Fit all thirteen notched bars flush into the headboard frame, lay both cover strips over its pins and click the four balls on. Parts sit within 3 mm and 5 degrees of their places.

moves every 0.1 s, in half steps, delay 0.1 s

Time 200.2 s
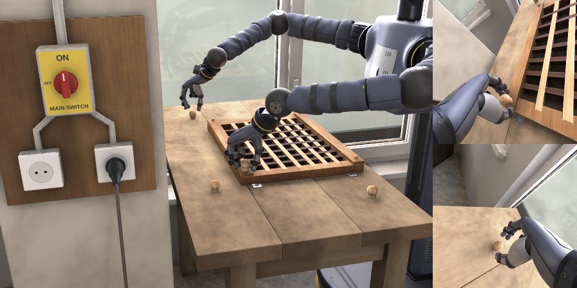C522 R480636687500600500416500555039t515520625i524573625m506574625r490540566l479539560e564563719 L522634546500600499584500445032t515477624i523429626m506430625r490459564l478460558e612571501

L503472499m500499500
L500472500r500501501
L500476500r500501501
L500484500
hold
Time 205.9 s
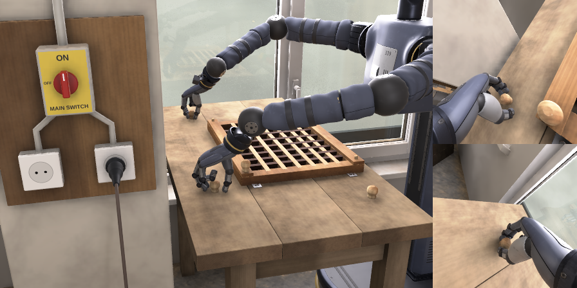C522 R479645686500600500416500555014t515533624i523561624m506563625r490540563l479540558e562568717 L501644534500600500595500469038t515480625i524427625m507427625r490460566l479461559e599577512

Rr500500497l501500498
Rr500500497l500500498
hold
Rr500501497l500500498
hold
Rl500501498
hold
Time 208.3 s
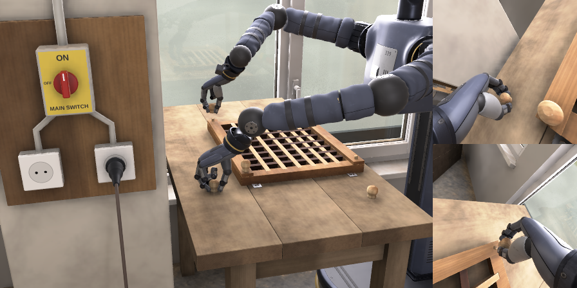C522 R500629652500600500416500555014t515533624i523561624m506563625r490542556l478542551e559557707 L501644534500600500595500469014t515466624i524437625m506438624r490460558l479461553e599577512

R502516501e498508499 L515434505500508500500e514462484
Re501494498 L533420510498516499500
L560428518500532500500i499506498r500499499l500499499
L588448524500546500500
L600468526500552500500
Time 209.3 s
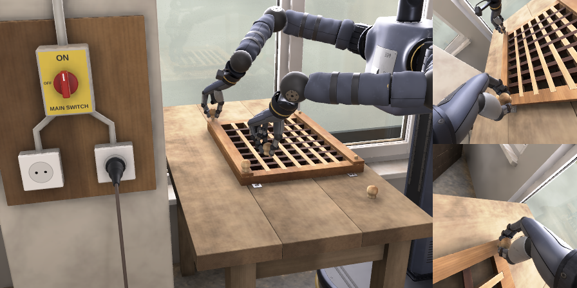C522 R500632652500600500416500555014t515533624i524560625m506563625r490543556l478542551e559559706 L539623545499600499552500415014t514467623i523437625m506438624r490457556l478458551e622570495

L608504529501556498500e538504484
L607502531499556497500e534500487
L604502532501556498500e531500490
L605504530501556498500
L605502530501556498500
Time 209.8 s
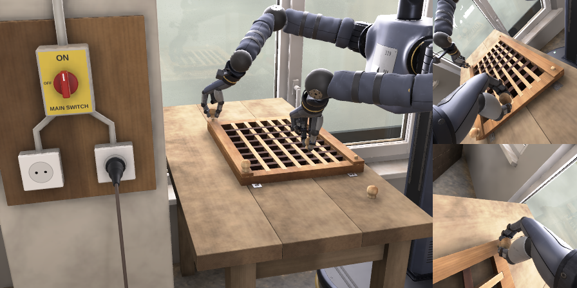C522 R500632652500600500416500555014t515533624i524560625m506563625r490543556l478542551e558558706 L569623554499600499502499400014t514467623i523437625m506438624r490457556l478458551e633571491

Rt501508498m499493497 L605502530499556497500
L601504528499554497500
L595510528501550498500
Rt500510498i499496499 L576524521501540498500
L553536515502528496500e498504499
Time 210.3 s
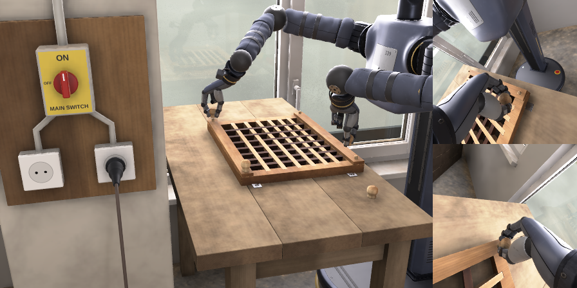C522 R500632652500600500416500555013t515533624i524560625m506562625r490543556l478542551e558558706 L596625561498600499454499411014t514467623i523437625m506438624r490457556l478458551e639573489

L529536509501514498500
L510528502500504500500
L502518501
L500506500
hold
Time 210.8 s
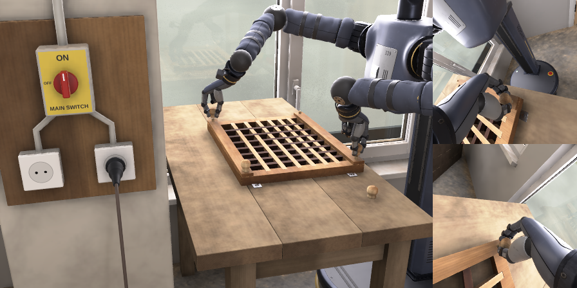C522 R500632652500600500416500555013t515533624i524560625m506563625r490543556l478542551e558558706 L601632563499600500445499416014t514467623i523437625m506438624r490457556l478458551e640575489

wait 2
R498502499 L499502502
R496504498 L501504503t502492498
R496506498 L502504501
R500506500 L500504500
R502504501t500509497i499497499m501494498 L500506500
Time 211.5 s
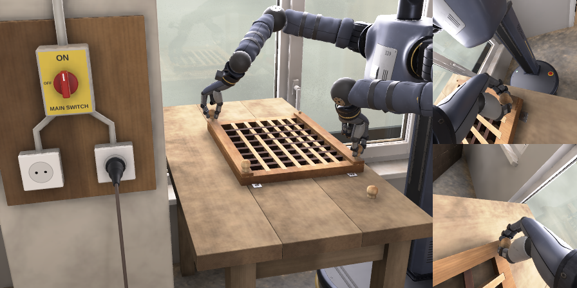C522 R499633652500600500416500555013t515533624i524560625m506563625r490543556l478542551e558558705 L602633563499600500446499416014t515467623i523437625m506438624r490457556l478458551e639575489

R499504502 L500506500
R499506502 L500506500
R500508500 L500506500
R500508500 L500506500
R499508502 L500506500
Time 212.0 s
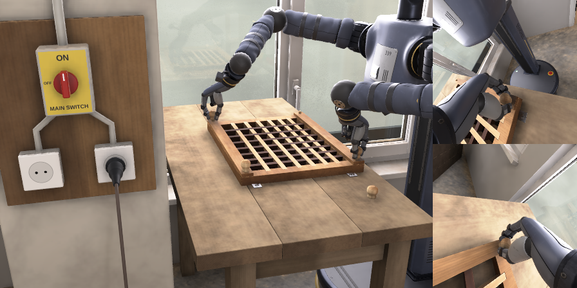C522 R499635652500600500416500555013t515533624i523560625m507563625r490543556l478542551e558559705 L602635563499600500446499416014t515467623i523437625m506438624r490457556l478458551e639575489

hold
hold
hold
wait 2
Rt500505498i500498499m500497499 Lt500496499i500503499m500501499
Rt499500500i500499500m500499500 Lt501500500i500501500m500501500
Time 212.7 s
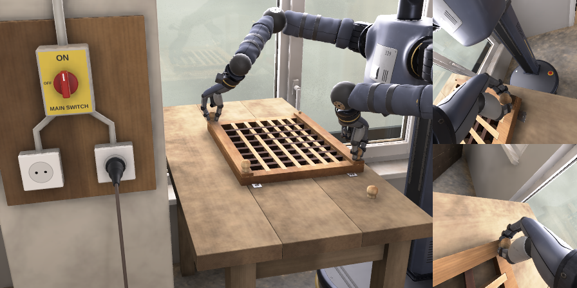C522 R499635652500600500416500555013t515533624i523560625m507562625r490543556l478542551e558559705 L602635563499600500446499416014t515467623i523437625m506438624r490457556l478458551e639576489

Rt500499500i500502500m500502500 Lt500501500i500498500m500498500
R500500500t500498500i500504500m500503500 Lt500503500i500497500m500497500
Rt500497500i500505500m500504500 Lt500503500i500496500m500496500
Rt500492500i500508500m500507500r500499502l500499501 Lt500506500i500494500m500494500r500501502l500501501
Ri500507501r500500504l501498505 Lt500506500r501503503l501503503
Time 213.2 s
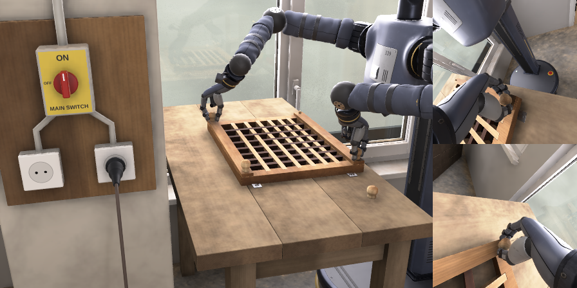C522 R499635652500600500416500555021t515529624i523564625m507566625r490543556l478542551e558559705 L602635563499600500446499416021t515471624i524434625m506434624r490457556l478458551e639576489

Rr500499504l500499503 Lm500496501r500502506l500501504
Rl501498505 Lt500503501r500501504l501501503
Ri500501500r500497504l501499504 Lr500500503l501500506
R500494500m499500500r500498504 L500494500r500500502
R500486500r500499505 L500486500r500500502
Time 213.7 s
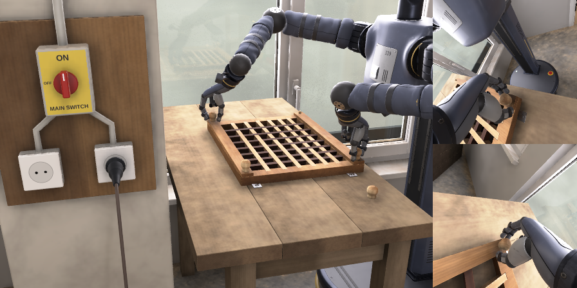C522 R499635652500600500416500555033t515523624i523570626m507571625r490540562l479539558e558559705 L602635563499600500446499416032t515477624i524430625m506430625r490460562l479461557e639576489

R501478503r500500502l500500501 L501478503r500500502
R503472503r500500502l500500501 L501474503r500500502
R501472503 L501474503r500500502
R499476502 L501478503r500500502
R499486502 L500484500
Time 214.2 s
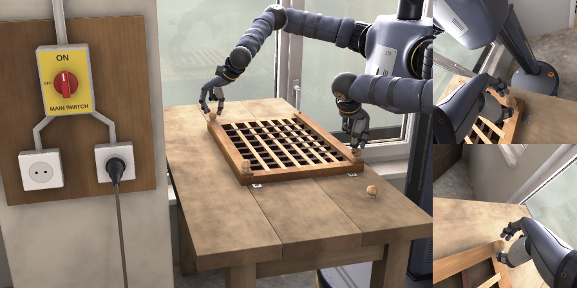C522 R499629652500600500416500555033t515522624i523570626m506571625r490540566l478539559e559557706 L602629563499600500446499416032t515477625i524430625m506430625r490460565l479461559e640574489

R500494500
hold
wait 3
Rt500505500i500494500m500495500 Lt500494500i500504500m500505500
hold
Rt500505500i500494500m500495500 Lt500494500m500505500
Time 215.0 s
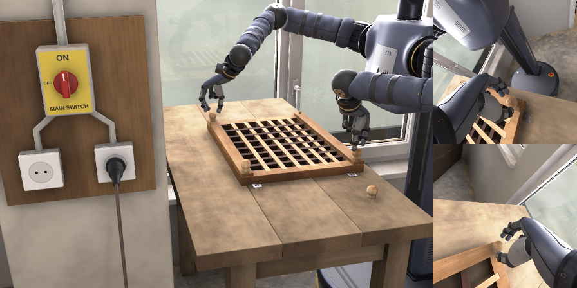C522 R499627653500600500416500555032t515523624i523569626m506570625r490540566l479539559e559556707 L602627563499600500446499416030t515476625i524430625m506430625r490460566l479460559e640574489

Rt500505500i500494500m500495500 Lt500495500i500504501m500505500
Rt500504500i500494500m500495500 Lt500495500m500505500
Rt500504500i500494500m500495500 Lt500495500i500505500m500505500
Rt500504500i500494500m500495500 Lt500495500i500507500m500505500
Rt500505500i500494500m500495500 Lt500495500i500507500m500505500
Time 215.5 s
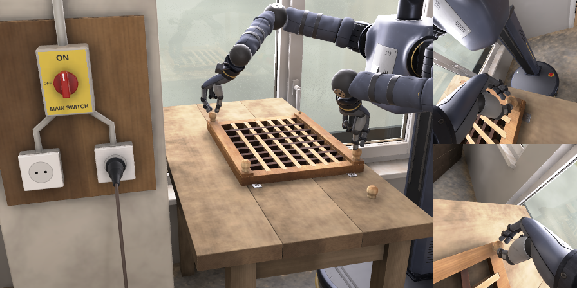C522 R499627653500600500416500555015t515531624i523559626m506562625r490540566l479539559e559556707 L602627563499600500446499416014t515467625i524437626m506439625r490460566l479460559e640574489

Rt500505500i500494500m500495500 Lt500495500i500506500m500505500
Rt500505500i500494499m500495500 Lt500495500i500507500m500505500
Rt500505500m500495500 Lt500494500i500507500m500505500
Rt500505500m500495500 Lt500497499i500503499m500501499
Rt500505500 L500502500t501490497i499505498m500504498r500500499
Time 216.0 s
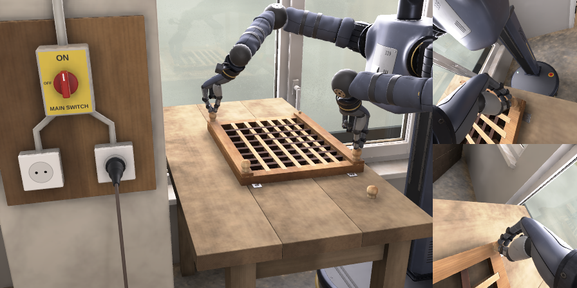C522 R499627653500600500416500555000t515538625i524551625m506554625r490540566l479539559e559556707 L602627563499600500446499416000t515460625i524447626m506446626r490460566l479460559e640574489

R500504500t500504499i500498500m500498499 L500506500t502481493i497509496m500508496r500500497l500500497
R500512500t501512495i498494498m500494497r500501498l500500498 L500510500t503473487i496513494m499513493
R500518500t502522490i497489495m499490494r500500497l501500497 L500516500t502479491i497510496m499509496r500500497
R502524501t503525489i496487495m499489494 L499524502t502486494i499508497m500505498r500500497l501500498
R500530500t502518492i498491496m500492496r500500497l501501497 L499530502t502491497i500505498m501501500l500499498
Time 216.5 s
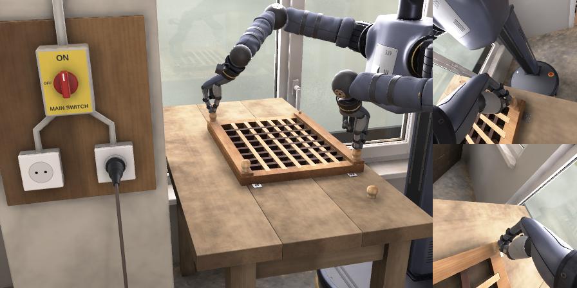C522 R499628653499600500416500555000t515542624i523549625m506550624r490540564l478539558e559557706 L602628563499600500446499416000t514456624i523448625m504451623r490460563l479460557e640574489

R499532502t502511496i498493498m501496499r500500497 L499534502499502497500t501494498i500503499m501501500r500499498
R497532501t501505499i499496499m500499500 Lr500499500
Rt500504499i498497499m499499500r500501499 Ll500500501
Rr500501500 Lr500500501
R497532501t501505498l500500501 Lr500500501
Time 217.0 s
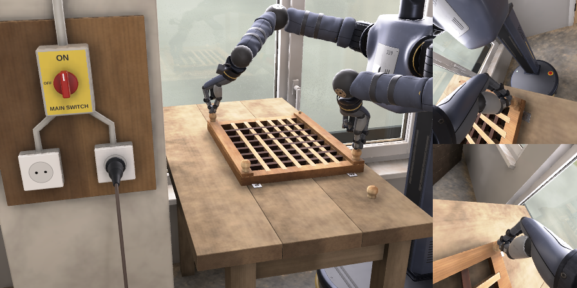C522 R500628652498600499416499555000t515543624i524549625m506549624r490540561l479540555e559557706 L602628563498600499445498416000t515457624i524449625m506450624r490459561l478459555e639574489

Rr500500501
Ll501501501
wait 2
R499516502t501503499i499499499m500502501l500499501 L498514499t501496498i499501499m500498500r500500501
R500498504502498496500t501493501i502510502m501512502r500500502e505488504 L499494493502500495500t500506500i501492500m500490501r500500502l500500501
R508474521501492498500t500481501i502519501m501522502l500500502 L500476467502494496500t500519501i501485501m500484501l500500502
R521454545500484500500t500478500i501523501m500520501r500500502l500500502 L502464433501488498500t500523501i500484501m500481501r500500502
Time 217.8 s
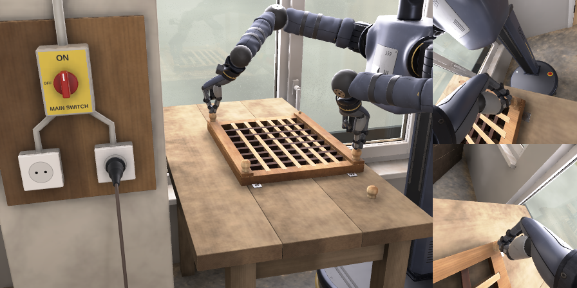C522 R499628653500600500416500554000t515541624i523549625m506550624r490541562l478539557e559556707 L601628563499600499445499416000t515457624i524447625m506447624r490459563l479461557e640574489

R536456571500472500500t500483500i500519499m500516500r500500502 L503474405502482501500i499484500m500485500r500500502l500500502
R545472590500464500500t500492500i499511498m500508500r500500502l500500501 L500494388500480500500m500491500
R547484596500462500500i499505499l501500501e584506619 L495510384498480499500r500500502
R547486596500460500500e595516611 L496524388498480499500
R547484596500460500500e603530602 L497540409500484500500
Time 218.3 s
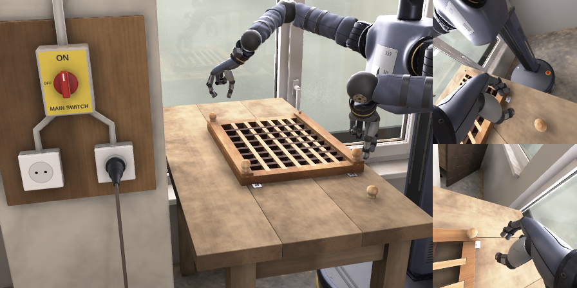C522 R509619673500600500405500530040t515519624i524574625m506574625r490540566l478540559e575554733 L601623537500600500460500408038t515479625i524427625m506427625r490459565l479461559e660573487

R546486593500462500500 L500550436498488499500
R539488583501466498500 L498548466
R531490571501472498500 L499538488
R524492555500478500500 L499522497499500502500
R519494540500484500500 L500508500
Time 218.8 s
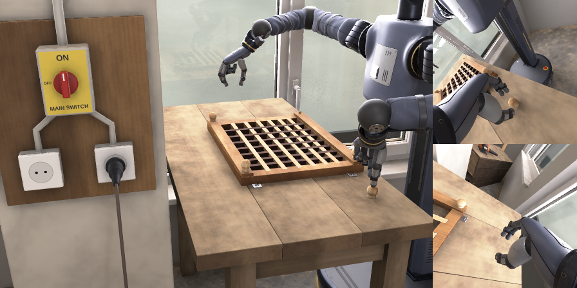C522 R520615696500600500400500496040t515519625i524574625m506574625r490541566l479539559e602565755 L601635522500600500469500405038t515480625i524426625m506427625r490459566l479461559e665574487

R511496520 L500502500
R502500505501498498500
hold
hold
hold
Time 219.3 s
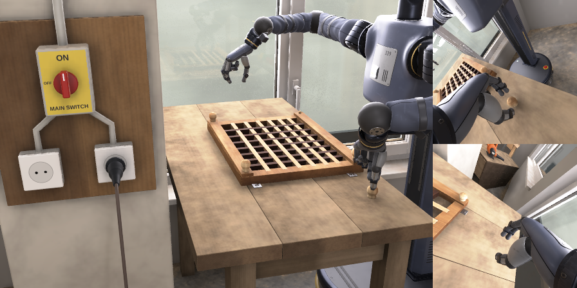C522 R523614702500600500401500489040t515519625i524574625m506574625r490541566l479539559e608569758 L601636521500600500469499405038t515480625i524426625m506427625r490459566l479461559e665574487

hold
L500512500
L500524500
L500528500
L502528501
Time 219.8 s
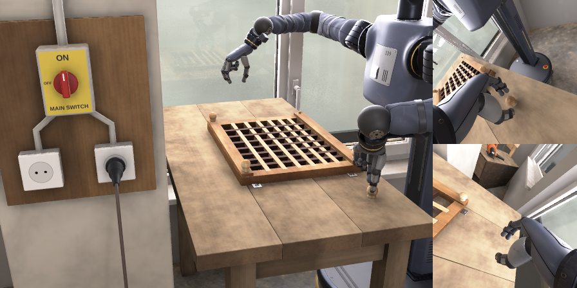C522 R523614702500600500401500489040t515519625i524574625m506574625r490541566l479539559e608569758 L601638522500600500469499405038t515480625i524426625m506427625r490459566l479461559e665575487

L501526503
L500522500
L500514500
hold
hold
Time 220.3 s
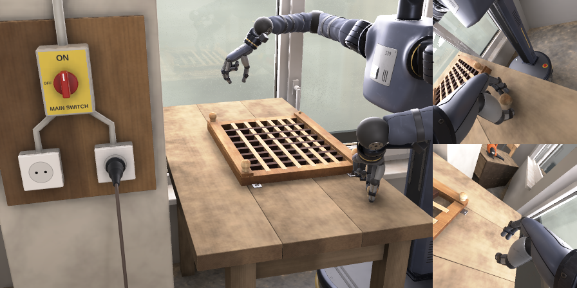C522 R523614702500600500401500489040t515519625i524574625m506574625r490541566l479539559e608569758 L601644522500600499469499405038t515480625i524426625m506427625r490459566l479461559e664575487

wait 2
Lt500490500i500509500m500508500
Lt500487500i500512500m500511500
Li500512500m500512500
Lt500495500i500506500m500505500
Li500502500m500500499
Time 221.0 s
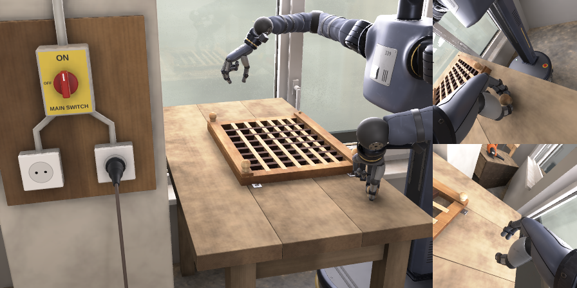C522 R523614702500600500401500489040t515519625i524574625m506574625r490541566l479539559e608569758 L601644522500600500469499405018t515469625i524437626m506436625r490459566l479461559e664575487

Lt500495498i500502499m500501499r500500499l500500499
Lt501490496i499504498m500503498r500500497l500500497
Lt501489496i499505498m500504499l501500497
Li499506498m500505498r500500497
Li499507498m500505499r500500497l501499498
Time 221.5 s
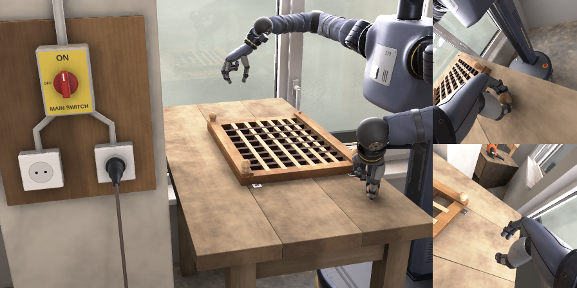C522 R523614702500600500401500489040t515519625i524574625m506574625r490541566l479539559e608569758 L601644522500600500469499405014t515466623i524438625m506438624r490459564l479461557e664575487

L500490500l500500498
L500470500r499500497l500500498
L499448508t501491498r499500497l500500498
L497428525500498500500
L494426552r500499497l500499498
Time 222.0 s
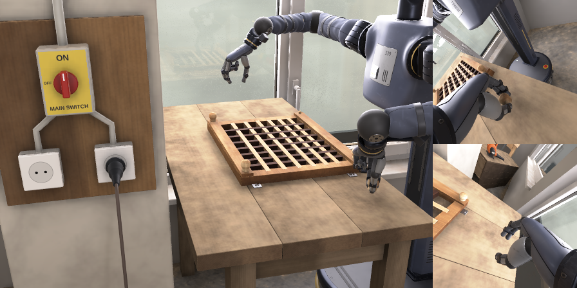C522 R523614702500600500401500489040t515519625i524574625m506574625r490541566l479539559e608569758 L601638522499600500469499405013t515467624i524439625m506439625r490460560l479460554e665575487

L488440580500496500500
Re501500498 L485460601500494500500e459492499
L484478609501494498500r500499498l500499499e445492499
L483490611501494498500e435496503
L484498613502494501500e425498506
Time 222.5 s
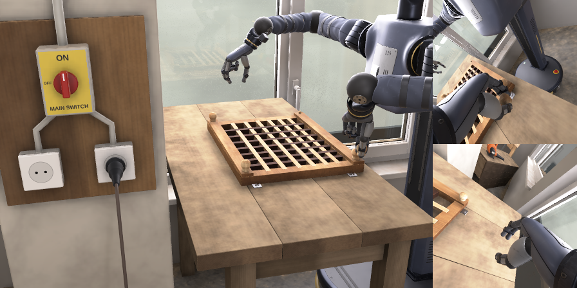C522 R523614702500600500401500489040t515519625i524574625m506574625r490541566l479539559e608568758 L598624545500600499473499404013t515467624i524439625m506439625r490459557l478459552e657573487

L483500615502494501500e413496513
L483500615502494501500e407496517
L483502615502494501500e401494525
L484502613502494501500e396492536
L484502613502494501500e393488548
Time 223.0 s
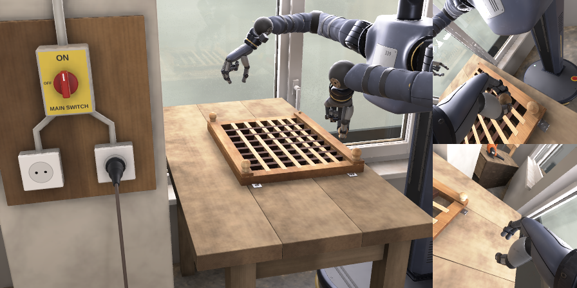C522 R523614702500600500401500489040t515519625i524574625m506574625r490541566l479539559e608569758 L593623577500600499478499402013t515467624i524439625m506439625r490458556l478458551e631571491

L481500614502494501500
L481500614502494501500
L481502614502494501500
L483502615501494503500e406482591
L483502615501492503500e415480600
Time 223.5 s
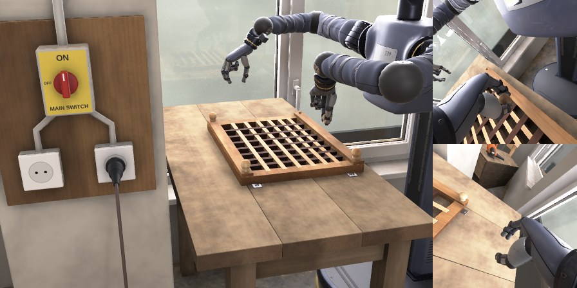C522 R523614702500600500401500489040t515519625i524574625m506574625r490541566l479539559e608569758 L589623608501600499483499401013t515467624i524439625m506439625r490458556l478458551e602569509

L481502614502492501500e426488601
L481502614502494501500e436492603
L481502614501494503500e445488611
L480502616502494501500e455492614
L481502614502494501500
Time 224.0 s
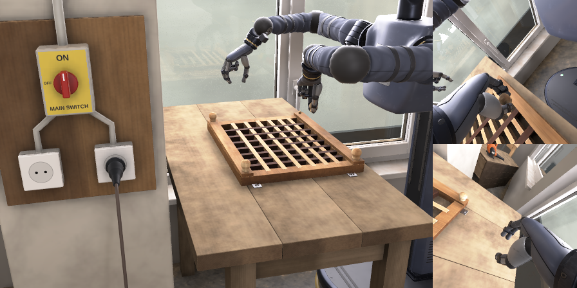C522 R523614702500600500401500489040t515519625i524574625m506574625r490541566l479539559e608569758 L584624640500600499489499401013t515467624i524439625m506439625r490458556l478458551e582564538

L481506610501494503500
L484516594501494503500e483522587
L488530571i499505499m500505498r500499500e489550563
Re498500499 L491538544502498501500e494568537
L494534517e500568511
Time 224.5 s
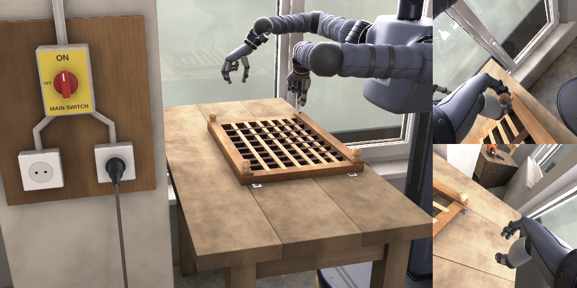C522 R523614702500600500401500489040t515519625i524574625m506574625r490541566l479539559e608569758 L580627667500600499494499400013t515467624i524439625m506439625r490458556l478458551e575569564

L497524503e502548501
hold
L500502500
hold
hold
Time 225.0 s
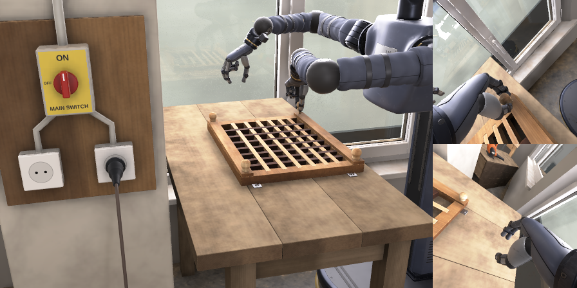C522 R523614702500600500401500489040t515519625i524574625m506574625r490541566l479539559e608569758 L579632669500600499494499400013t515467624i524439625m506439625r490457556l478458551e575579566

hold
hold
L500500500
L499502502e501514503
L499504502e503528499
L500504500e503524499
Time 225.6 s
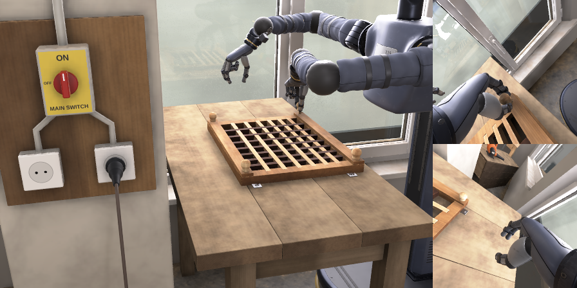C522 R523614702500600500401500489040t515519625i524574625m506574625r490541566l479539559e608569758 L579633669500600499494499400013t515467624i524439625m506439625r490457556l478458551e575580566

L500504500e502514496
L501506498
L501506498
L500506500
L500506500
